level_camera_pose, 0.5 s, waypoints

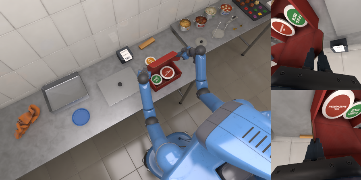R 307 1292 848, -57 75 34, -51 1 -86, 3. L 47 1293 701, 9 75 65, -99 -2 17, 15. Base. Camera 1496, -2 92 39, 100 2 0
R577823462443575534449501414003 L512823425509575565401498517015 B500500500

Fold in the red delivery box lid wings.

R573824457469573561410499456004 L520824427469573561411500454008
